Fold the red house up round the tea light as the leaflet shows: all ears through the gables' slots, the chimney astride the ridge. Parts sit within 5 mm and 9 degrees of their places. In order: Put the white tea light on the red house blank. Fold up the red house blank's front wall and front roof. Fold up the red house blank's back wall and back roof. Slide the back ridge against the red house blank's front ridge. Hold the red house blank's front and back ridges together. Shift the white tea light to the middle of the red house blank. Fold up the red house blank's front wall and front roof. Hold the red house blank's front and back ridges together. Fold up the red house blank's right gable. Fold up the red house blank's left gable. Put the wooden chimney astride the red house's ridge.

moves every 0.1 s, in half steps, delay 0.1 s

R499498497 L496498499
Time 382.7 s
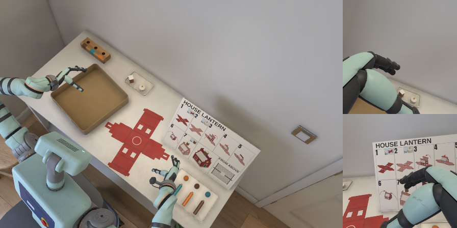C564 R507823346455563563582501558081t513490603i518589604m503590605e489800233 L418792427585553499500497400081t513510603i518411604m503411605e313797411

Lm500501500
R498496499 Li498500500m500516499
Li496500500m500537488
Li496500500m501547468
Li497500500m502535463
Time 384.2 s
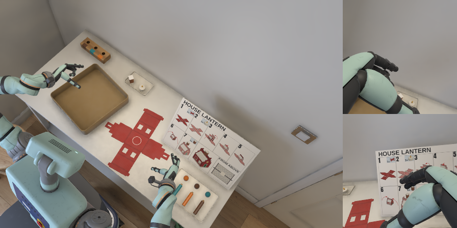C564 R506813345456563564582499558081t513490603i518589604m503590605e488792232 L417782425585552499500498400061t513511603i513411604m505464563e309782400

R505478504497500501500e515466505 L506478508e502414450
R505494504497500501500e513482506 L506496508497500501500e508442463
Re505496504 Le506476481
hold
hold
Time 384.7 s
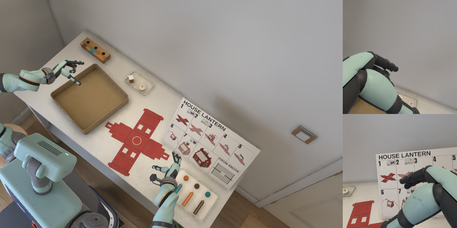C564 R507810346455563563582501558081t513490603i518589604m503590605e491785233 L418778427585553499500497400061t513511603i513411604m505464563e309764388

hold
hold
L496488501503502497500
L493468515511504491500e494508506
L486442529523506487500e487516508
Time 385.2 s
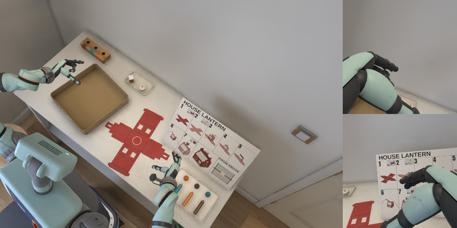C564 R507809346455563563582501558081t513490603i518589604m503590605e491784233 L418777427586551499499499400061t513511603i513411604m505464563e309765388

L475416542536510481500e480528516
L462394555550510477500e475540523
L451380564561510474500e476546532
L441380569574506474500
L436384571584500478500e490556549
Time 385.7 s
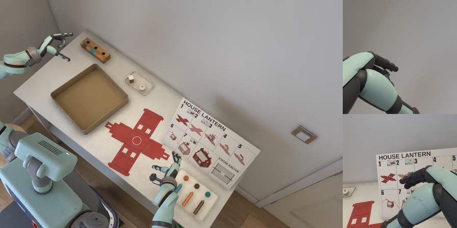C564 R507809346455563563582501558081t513490603i518589604m503590605e491784233 L409750442594533509494544410061t513511603i513411604m505464563e303774393

L441398569591494487500e503558560
L453416564597488495500e519556570
L476434557601484502500e534546573
L506448544602480511500
L532458530604476518500
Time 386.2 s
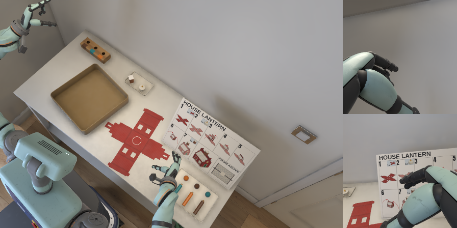C564 R507809346455563563582500558081t513490603i518589604m503590605e491784233 L398727460593509535499598479061t513511603i513411604m505464563e304787408

L552466514602474522500e572498556
L569472496600474528500e571480541
L572476482595476530500e565468526
L569482477587478530500e560464516
L560486474580482527500e554464510
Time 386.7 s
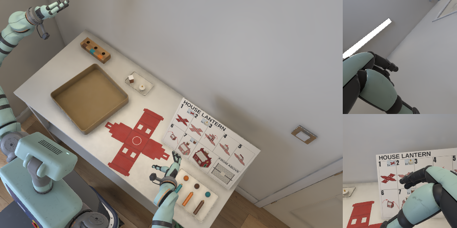C564 R507809346455563563582501558081t513490603i518589604m503590605e490784233 L415720462583488554470572563061t513511603i513411604m505464563e321785421

R499498497 L548488478566484524500e542466501
L534490482551488519500e530470498
L522494486535492514500e522478497
L510494491520494509500
hold
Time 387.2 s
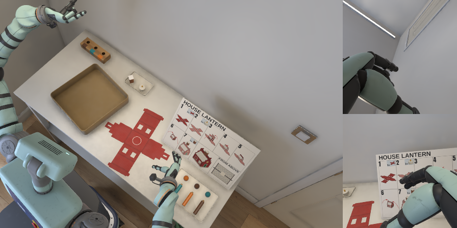C564 R507810346455563563582501558081t513490603i518589604m503590605e490784233 L425718458580475554451526583061t513511603i513411604m505464563e331777421

hold
hold
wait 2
L495494496
hold
hold
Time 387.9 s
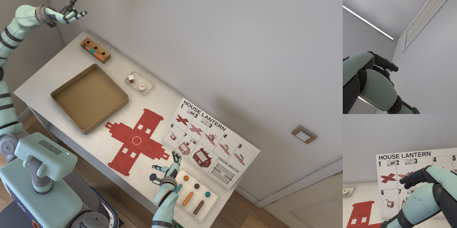C564 R507810346455563563582501558081t513490603i518589604m503590605e490784233 L425717458580475555450524583061t513511603i513411604m505464563e331776421

hold
L501498496
L514510496504500506500
L537534498514498515500
L565564501524496529500
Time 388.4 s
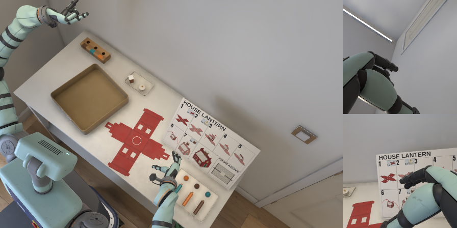C564 R507809346455563563582501558081t513490603i518589604m503590605e490784233 L428720458581477554449520584061t513511603i513411604m505464563e332776421

L592600502536498544500
L609636501547500556500
L614670501554504565500e580504519
L610700499563508576500e588510515
L597724501569514584500e600512511
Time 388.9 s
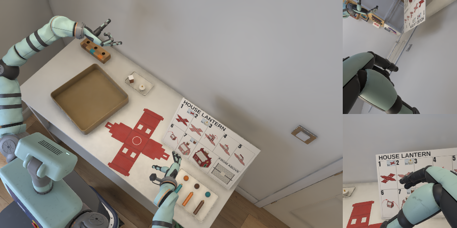C564 R507810346455563563582501558081t513490603i518589604m503590605e490784233 L456758459588497548455460580061t513511603i513411604m505464563e346775424

L573738502572522592500e607520507
L547740503572528598500e613532502
L523728506572534600500e614540494
L503708510572538598500e615542486
Re504504501 L491680508569540595500e606552479
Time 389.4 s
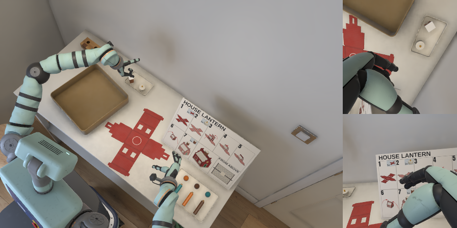C564 R507810346455563563582501558081t513490603i518589604m503590605e490784233 L471824461579547539537412530061t513511603i513411604m505464563e374783426

L485648506565538589500e599558475
L489616502561536582500e591562469
L495586496557536570500e579558467
L499566489550532559500e566556467
L504546487543526548500e555552468
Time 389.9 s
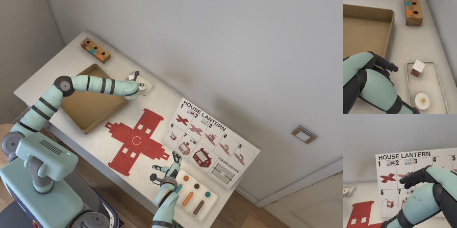C564 R508809346455563563582501558081t513490603i518589604m503590605e490784233 L468860462548572550588465466061t513511603i513411604m505464563e398797421

L507532485534522537500e543544472
L507520485525516525500e531532477
L503510491516510514500e520522486
L499502496
L496498499502500501500
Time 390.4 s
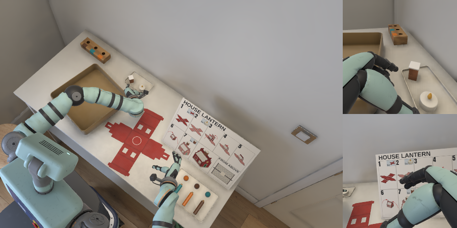C564 R507810346455563563582501558081t513490603i518589604m503590605e490784233 L470867459538570561585500448061t513511603i513411604m505464563e408806415

hold
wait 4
L497496501
hold
hold
L499502504t500499500i500501500
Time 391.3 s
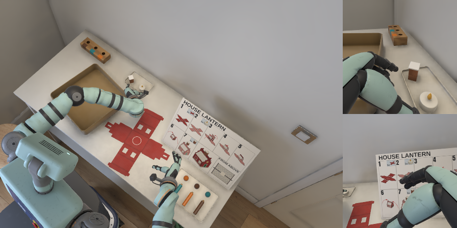C564 R507810346455563563582501558081t513490603i518589604m503590605e490784233 L470867459537570561586500448061t513511603i513411604m505464563e408806414

L502508507t500494501i500506501
L506516513t500488501i500511501e516520484
L509520516t500485501i500514501
L511520516t500491501i500509501m500500499
L511520518t500499500i500502500
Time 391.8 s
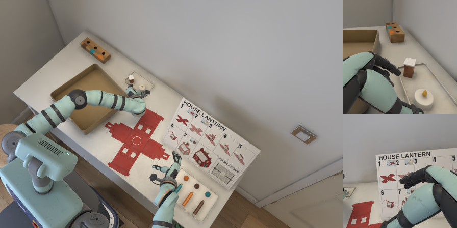C564 R507810346455563563582501558081t513490603i518589604m503590605e490784233 L473871463537570561586500448041t513497605i513424605m505464563e410810412

L511520518t500498500i500502500
L509522516t500489500i500510500m500500499
L509522516t500499500i500501500m500500501
L507522517t500498500i500503500m500500501
L504518514t500503500i500496500
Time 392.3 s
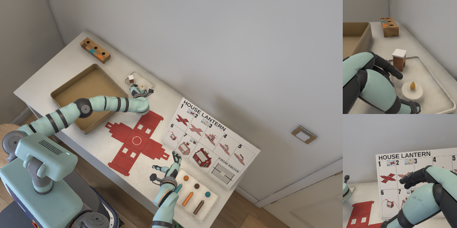C564 R507810346455563563582501558081t513490603i518589604m503590605e490784233 L476878468537570561586500448033t513492605i513430606m505464562e415821407

L501510509
L497502503
hold
L494496498
hold
hold
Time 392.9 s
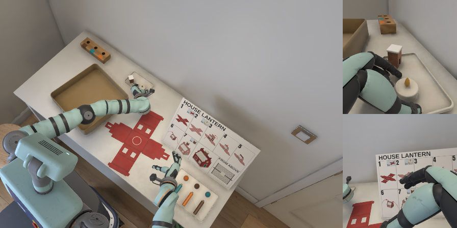C564 R507810346455563563582501558081t513490603i518589604m503590605e490784233 L478881470537570561586500448035t513494605i513428606m505464563e417828402

hold
hold
Lt500501499
L492494497
hold
L492496497
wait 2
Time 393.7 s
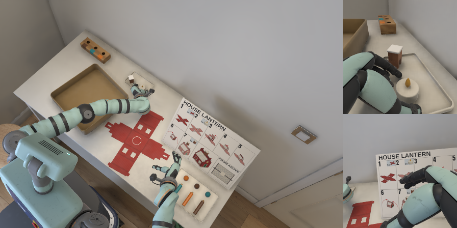C564 R507810346455563563582501558081t513490603i518589604m503590605e490784233 L477881470537570561585500448036t513494604i513428606m505464563e416827403

Lt500494501i500503500
hold
Lt500495500i500504499
Lt500497500i500503500
Lt500497500i500505500
Lt500497500i500505500
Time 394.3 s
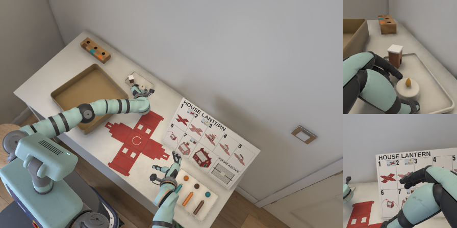C564 R507810346455563563582501558081t513490603i518589604m503590605e490784233 L477881470537570561585500448028t513489605i513432605m505464563e416827403

Lt500496500i500505500
Lt500496500i500505500
Lt499496500i499505500
Lt499496500i499505500
Lt500499500i500501500
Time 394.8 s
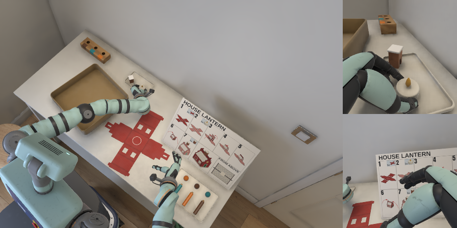C564 R507810346455563563582501558081t513490603i518589604m503590605e490784233 L477881470537570561585500448020t513484605i513439606m505464563e416827403

Lt500494499i501506499m500500499
Lt501489497i502511497m500500497
Lt501486497i502514497
Lm500500497
Lt501486497i501514497m500500497
hold
Lm500500497
hold
L494490498
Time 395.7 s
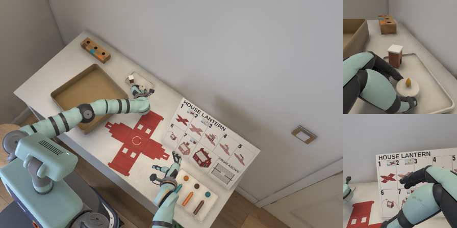C564 R507810346455563563582501558081t513490603i518589604m503590605e490784233 L477881470537570561585500448018t513482604i512441605m505463557e416827403

L494482498m500500498
L494468498
L494446498
L496430499m500499498
L496420499
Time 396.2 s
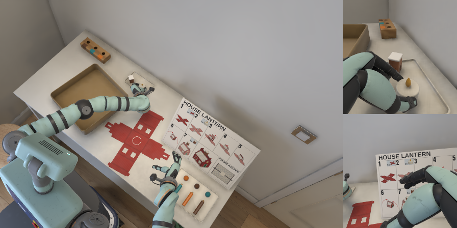C564 R507810346455563563582501558081t513490603i518589604m503590605e490784233 L477874469537569562585500448018t513482604i512441605m505463554e415820407

L496426499
L496444501
L496466499
hold
hold
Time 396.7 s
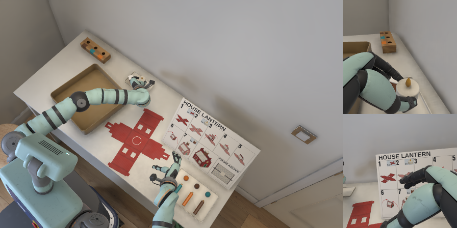C564 R507810346455563563582501558081t513490603i518589604m503590605e490784233 L477858469537569561585500448018t513482604i512441605m505462553e413809409

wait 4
L496498501
hold
hold
L496496499
B500499500
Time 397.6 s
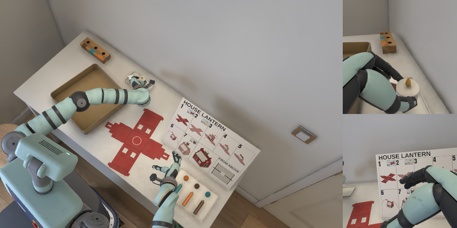C564 R507810346455563563582501558081t513490603i518589604m503590605e490784233 L477858470537570561586500448018t513482604i512441605m505462553e413809409

B496492500
B489480501
B483467501
B479457501
B476453502
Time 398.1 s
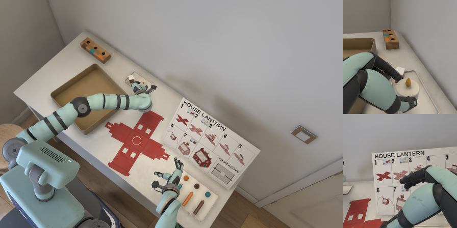C564 R511809336455564563582500558081t513490603i518589604m503590605e493783224 L480858459537570561586500448018t513482604i512441605m505462553e416808400

B476454502
B480460501
B486471501
B492484501
hold
